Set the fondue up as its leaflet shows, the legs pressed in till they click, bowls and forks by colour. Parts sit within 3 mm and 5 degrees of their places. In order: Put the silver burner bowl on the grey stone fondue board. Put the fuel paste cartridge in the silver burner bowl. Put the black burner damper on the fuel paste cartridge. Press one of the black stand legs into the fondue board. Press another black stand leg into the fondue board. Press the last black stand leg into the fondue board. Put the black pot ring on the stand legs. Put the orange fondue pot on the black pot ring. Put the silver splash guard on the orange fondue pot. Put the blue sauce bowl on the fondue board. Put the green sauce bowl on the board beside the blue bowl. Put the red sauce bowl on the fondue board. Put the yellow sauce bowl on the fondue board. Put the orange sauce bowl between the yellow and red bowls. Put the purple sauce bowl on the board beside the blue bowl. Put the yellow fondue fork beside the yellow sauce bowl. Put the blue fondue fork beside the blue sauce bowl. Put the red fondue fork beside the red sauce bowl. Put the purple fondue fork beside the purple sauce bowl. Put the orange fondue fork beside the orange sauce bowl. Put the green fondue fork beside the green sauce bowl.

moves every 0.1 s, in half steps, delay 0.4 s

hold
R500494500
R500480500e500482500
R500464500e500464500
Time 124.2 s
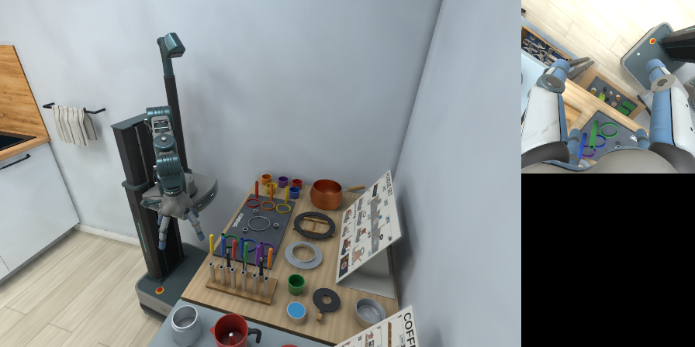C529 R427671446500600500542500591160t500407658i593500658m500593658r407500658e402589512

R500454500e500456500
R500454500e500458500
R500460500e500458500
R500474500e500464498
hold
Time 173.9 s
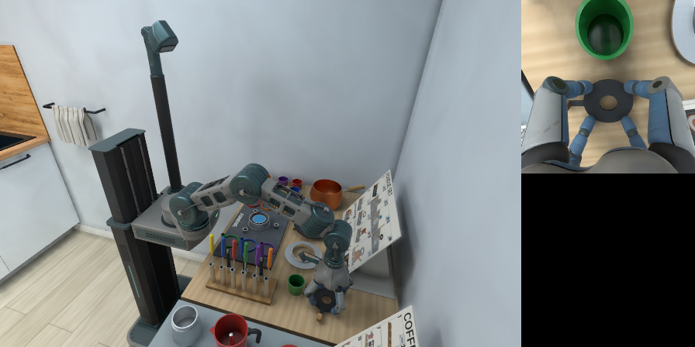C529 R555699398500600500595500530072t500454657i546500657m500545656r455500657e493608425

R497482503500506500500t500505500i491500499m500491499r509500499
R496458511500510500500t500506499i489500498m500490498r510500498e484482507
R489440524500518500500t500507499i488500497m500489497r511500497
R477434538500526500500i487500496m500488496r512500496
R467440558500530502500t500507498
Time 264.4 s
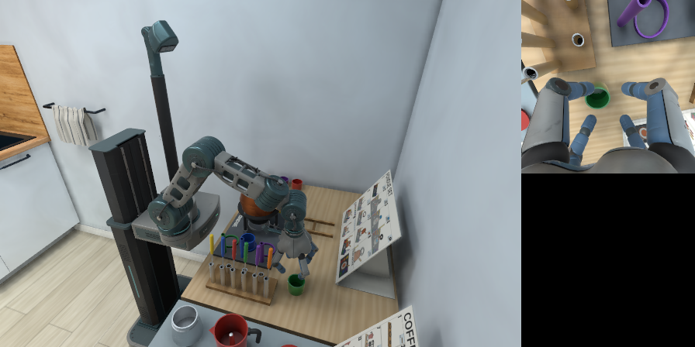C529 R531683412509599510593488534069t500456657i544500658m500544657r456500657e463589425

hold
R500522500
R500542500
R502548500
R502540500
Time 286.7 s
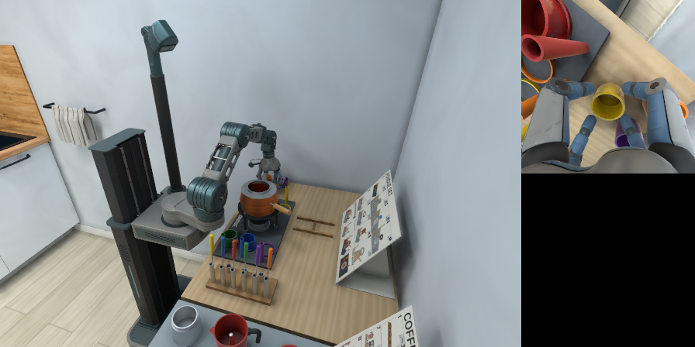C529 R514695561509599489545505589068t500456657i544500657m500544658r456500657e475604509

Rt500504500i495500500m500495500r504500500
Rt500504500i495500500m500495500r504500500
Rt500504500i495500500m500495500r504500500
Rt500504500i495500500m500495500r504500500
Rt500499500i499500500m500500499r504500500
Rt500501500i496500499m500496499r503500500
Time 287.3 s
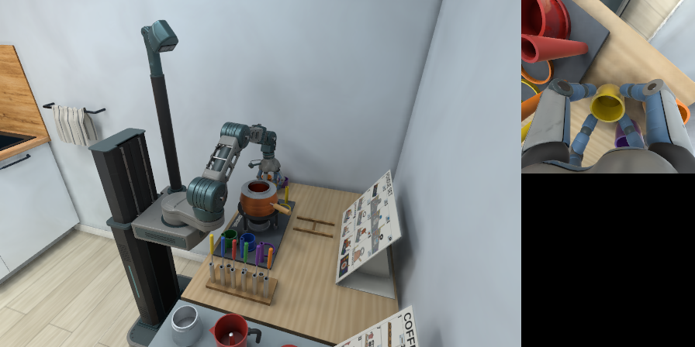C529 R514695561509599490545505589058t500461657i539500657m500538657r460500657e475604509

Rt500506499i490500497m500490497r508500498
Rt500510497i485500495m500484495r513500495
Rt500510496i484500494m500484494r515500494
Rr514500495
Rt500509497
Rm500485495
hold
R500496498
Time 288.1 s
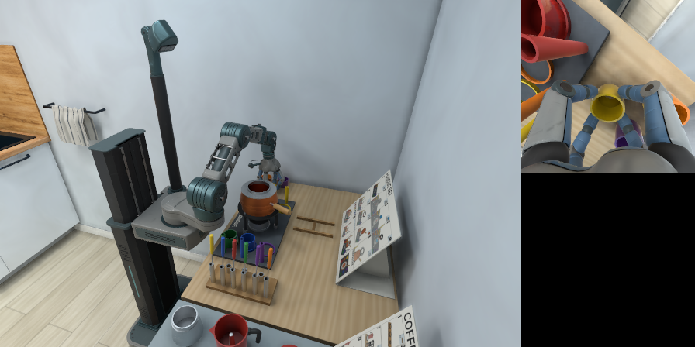C529 R514695561509599490545505589052t500464657i536500657m500535657r464500657e475604509

R502478498500502500500
R504456499500508500500
R508436493500516500500
R513424486502524500500
R516422475502528500500
R516428465500528502500
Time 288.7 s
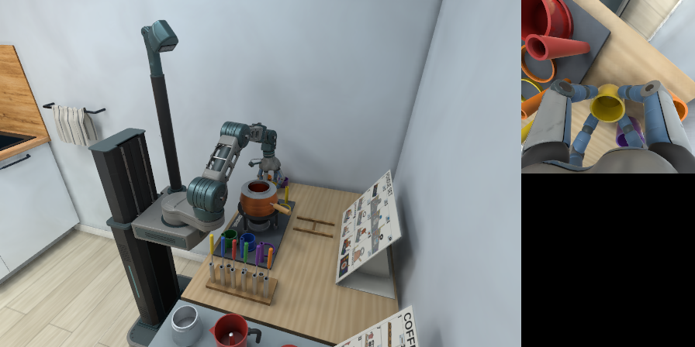C529 R514691560509599490547505588052t500464656i535500657m500535657r464500657e475602508

R516440452500526502500e500480471
R519450441500526500500e494484460
R518460426504528501500e495484446
R517470420505530503500
R516484416503530503500
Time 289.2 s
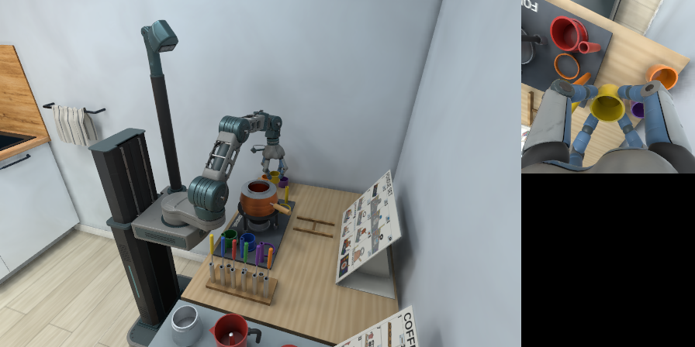C529 R518672553506599489567504575052t500464656i535500657m500535657r464500657e475595502

R513496419500528502500
R510510435496524501500
R509524447494520501500
R512540455494520499500
R512554462496522499500
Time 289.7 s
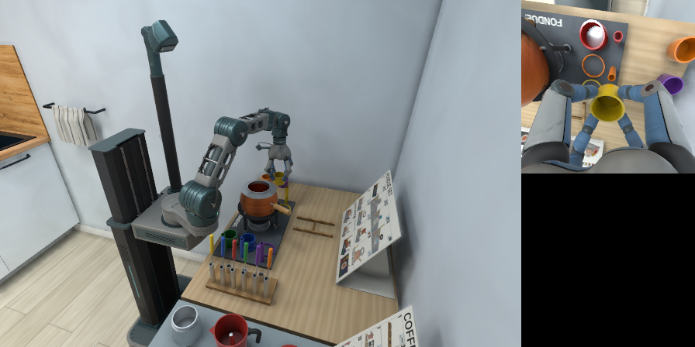C529 R523665532502600491584503554052t500464656i535500657m500535657r464500657e473592486

R512566472498524500500
R514572481498526500500
R512564490498520500500e515536505
R507548495500512500500
R502526498
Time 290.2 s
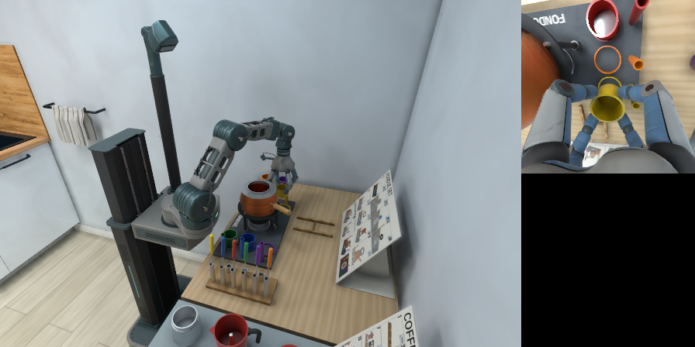C529 R526677520500599487593505535052t500464656i535500657m500535657r464500657e475595482

hold
R500500500500500500500
hold
hold
R500504500
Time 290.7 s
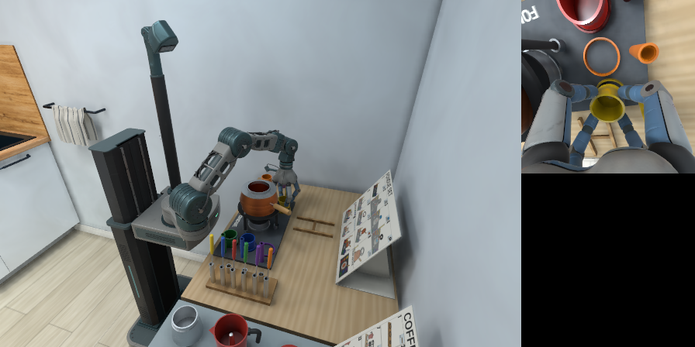C529 R527688519498599486597505525052t500464656i535500657m500535657r464500657e477601483

R500508500
R500510500
R500510500
R500510500
R500508500
R500508500
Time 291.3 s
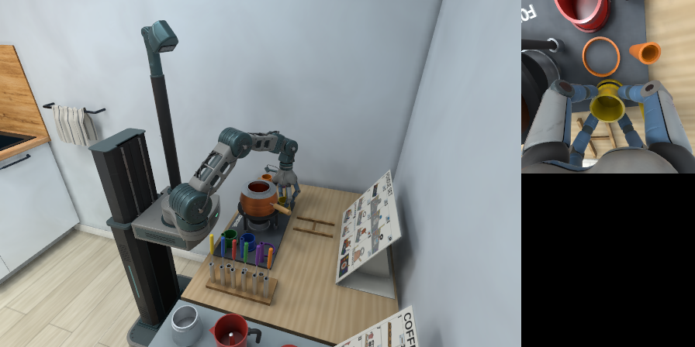C529 R527690519498599486597506525052t500464656i535500657m500535657r464500657e478601483

R500510500
hold
R500500500
hold
hold
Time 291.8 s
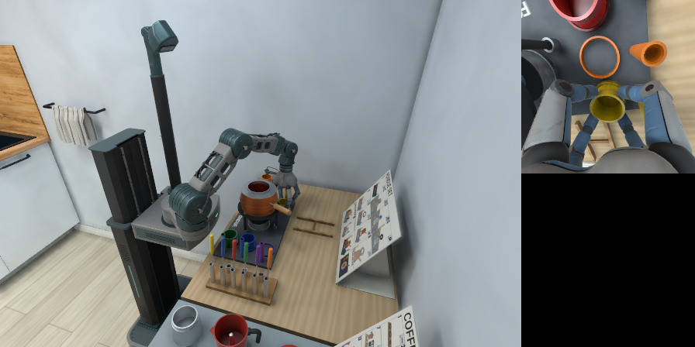C529 R527692519498599486597506525052t500464656i535500657m500535657r464500657e478602484

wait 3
Rt500507498i487499496m501487496r512499496
Rt500503499i495500498m500495498r505500498
R500500498t500499500i501500500m500501500r499500500
Rt500497500i503500500m500503500r497500500
Rt500496500i504500500m500504500r496500500
hold
Rt500499500i503500500m500504500
Rt500499500
Ri502500500r499500500
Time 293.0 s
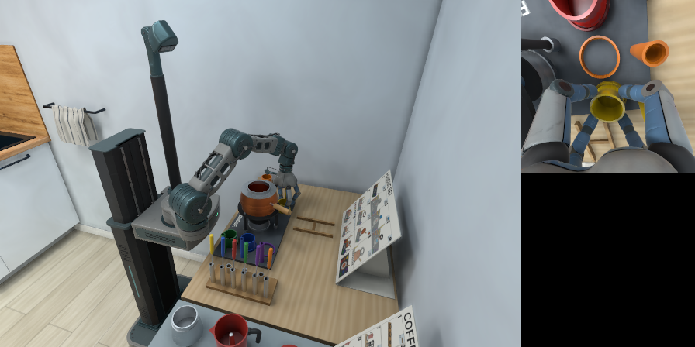C529 R527692519498599486597505525057t500461657i538500657m500537657r461500657e478602484

Rt500499501
Rt500499501m500501500r499500501
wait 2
R500476500
R497452503t500498500i502500500m500502500r498500500
R495436513502498498500
R491430523503496495500
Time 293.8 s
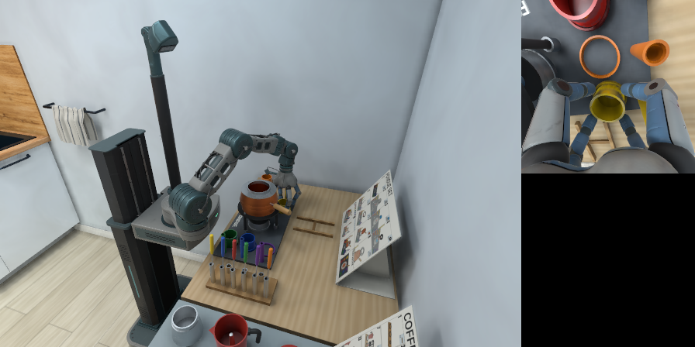C529 R528692518498599486597506525065t500458658i542500657m500542657r458500658e478602484

R488428534503494495500
R486436546503494495500
R484452556505494495500
R482466566505496495500
R478480575505496495500
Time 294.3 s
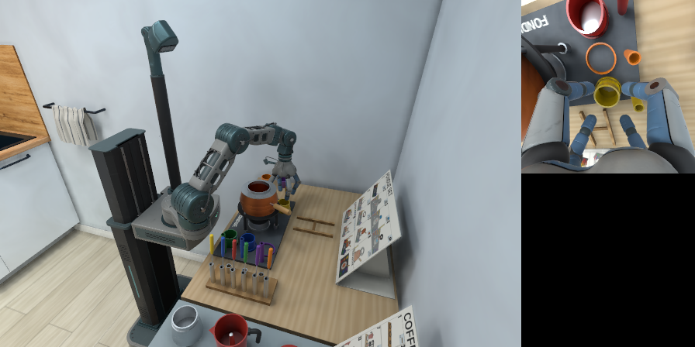C529 R526675523501599489596502528069t500456658i544500657m500544657r456500658e474595483

R476494583503494495500
R475506589504492493500e497514553
R472514592504492491500e494522558
R470522594504494491500
R470528594504494491500
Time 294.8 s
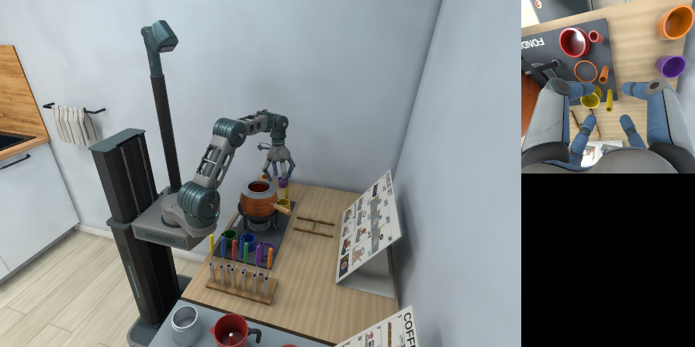C529 R521667542506600493594496533069t500456658i544500657m500544657r456500658e472594491

R472536592504492491500
R471540588504492491500
R472540580506494491500
R475540568506494493500
R484538548503494495500
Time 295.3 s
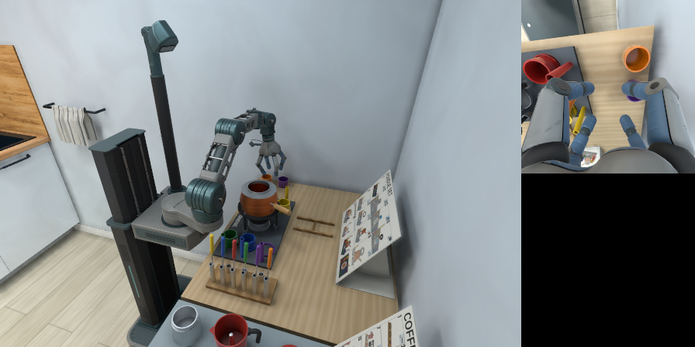C529 R513674567515599497591488539069t500456658i544500657m500544657r456500658e471600508

R490536527503496497500
R498522510
R500506502
R500500500
hold
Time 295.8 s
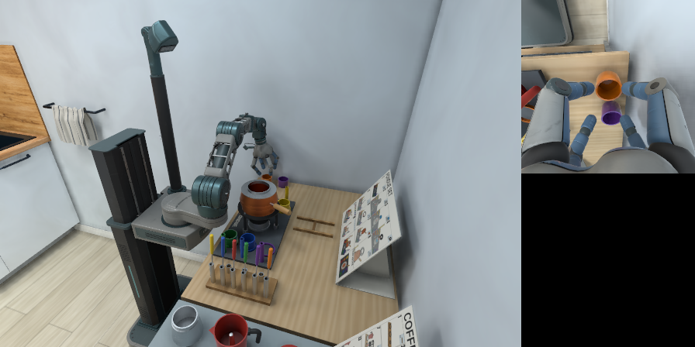C529 R508685583520598500589481543069t500456658i544500657m500544657r456500658e469607519

R500504498
R500522500
R500540500
R500546500
R500538500e500526500
R500522498e500520500
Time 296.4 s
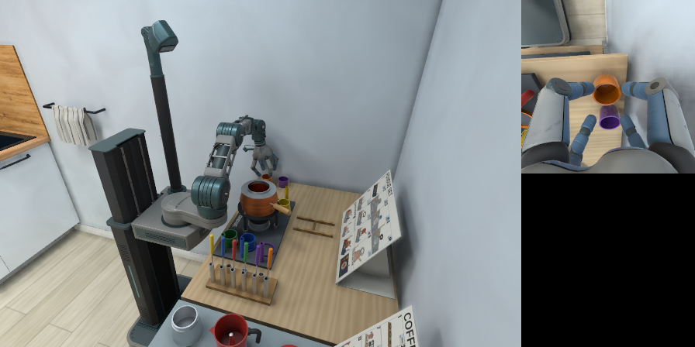C529 R508686583521598501588481543069t500456658i544500657m500544657r456500658e469608519

Re500504498
hold
Rt500505500i495500500m500495500r506500500
R500500500
Rt500505500
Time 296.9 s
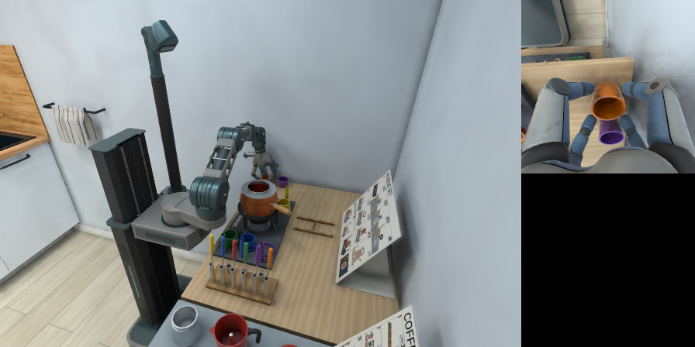C529 R508695583521598501588481543069t500456658i544500657m500544657r456500658e469613519

Rt500505500i496500500m500495500r506500500
Rt500505500i496500500m500495500r506500500
Rt500505500i496500500r506500500
Rt500500499i496500500m500501500r501500500
Rt500503499i496500499m500495499r505500498
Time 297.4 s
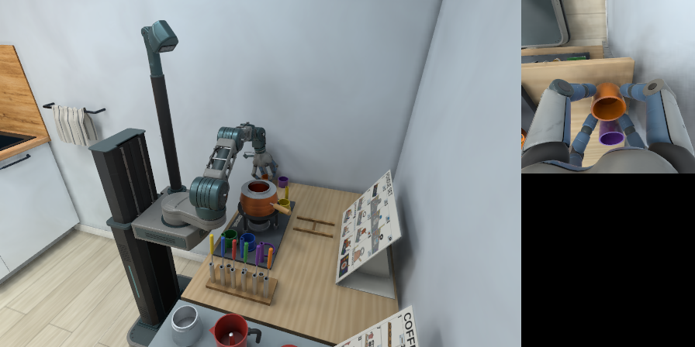C529 R508695583521598501588481543059t500461658i539500657m500539657r461500658e469612519

Rt500507498i491500497m500489497r511500496
Rt500512497i485500495m500483495r517500494
Ri485500495r517500494
Rm500485494
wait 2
R498480498500506500500
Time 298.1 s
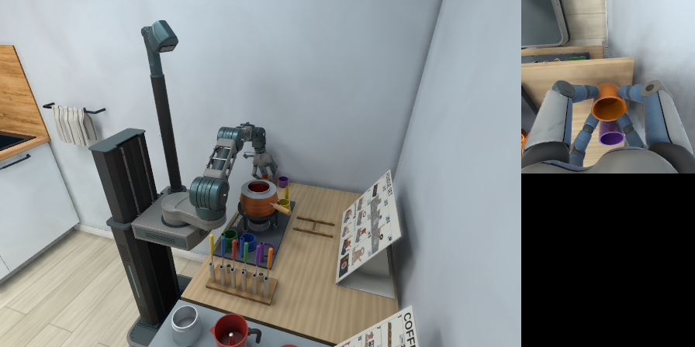C529 R508695583520598501588481543052t500465657i536500657m500536657r466500658e469612519

R497460495500510500500
R494448490502518502500
R493444484501528504500
R494438478501534504500
R493436474501536504500
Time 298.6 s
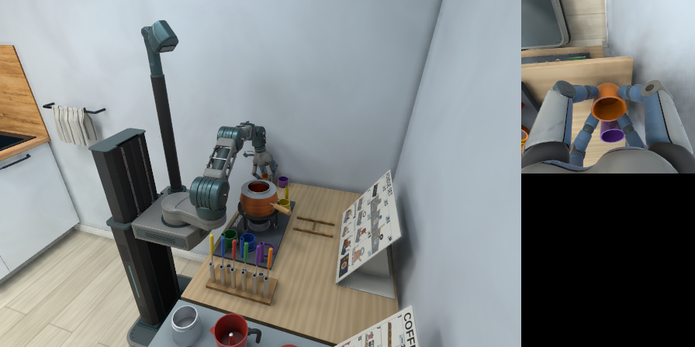C529 R508691583520598500590481539052t500465657i536500657m500536657r466500657e469610518

R493442466502536502500
R495448458500534502500
R496458452499534504500
R499466447499534504500
R501474439501534506500
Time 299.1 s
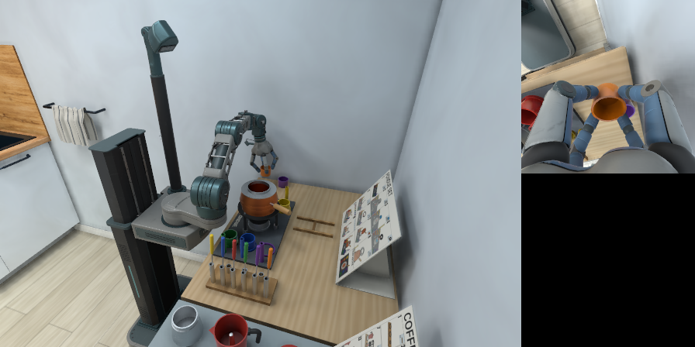C529 R506675576517599497598484510052t500465657i536500657m500536657r466500657e468603514

R500478434503534507500
R501484431501536506500e491502457
R503488431501536504500
R505494431501536504500
R505496429500536502500
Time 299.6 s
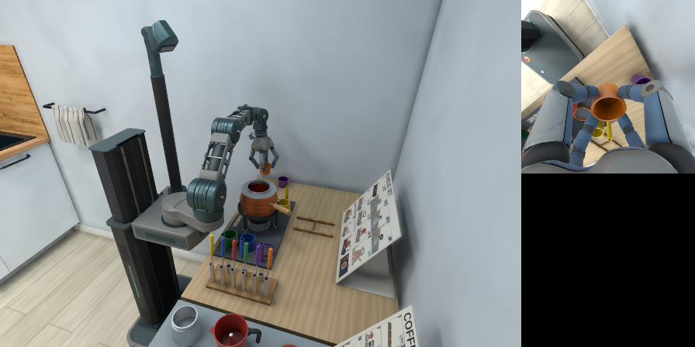C529 R505667561511599494597488479052t500465657i536500657m500536657r466500657e466598504

R505500429498536502500
R505506431496536499500
R505510438494534499500
R504514446492530498500
R506524454490528498500
